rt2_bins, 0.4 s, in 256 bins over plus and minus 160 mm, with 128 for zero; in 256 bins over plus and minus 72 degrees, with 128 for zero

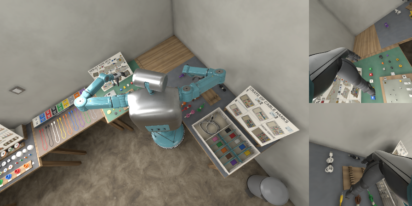R 339 -403 173, 0 -10 -99, -15 -98 10, 71, tips 16 -12 123, 16 103 125, 6 43 74. L 349 346 308, 1 0 -100, -83 56 -1, 96, tips 15 12 123, 21 -106 124, 4 -106 125. Base. Camera -404 -158 1450, 38 15 -91, -3 -98 -17

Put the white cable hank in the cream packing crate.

0 128 128 128 128 128 128 66 128 128 128 128 128 128 128 128 128 128 128 128 128 128 128 0 128 128 128 128 128 128 128 128 128 136 132 137
